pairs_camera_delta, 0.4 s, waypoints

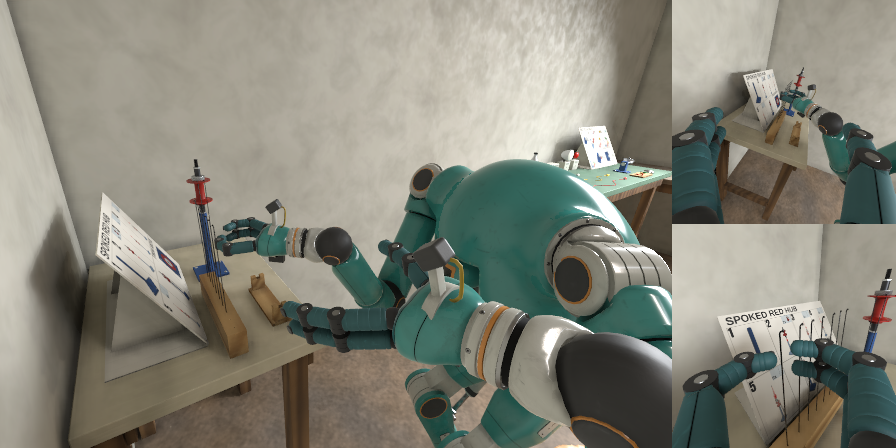R -234 23 672, -98 -8 16, 18 -37 91, 13, tips 0 -15 129, 12 14 130, -12 15 131. L 14 63 370, -68 -18 71, 70 -44 56, 126, tips 0 75 145, 12 -74 147, -12 -74 147. Base. Camera 525, 2 -93 -37

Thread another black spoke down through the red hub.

R: position x=-15 y=+1 z=+2 rotation rx=+0.1 ry=-0.3 rz=-0.3 thumb thumb_x=+0 thumb_y=+0 thumb_z=+0 index index_x=+0 index_y=+0 index_z=+0 middle middle_x=+0 middle_y=+0 middle_z=+0 | L: position x=+0 y=+0 z=+0 | base forward=+0 left=+0 turn_left=+0.0
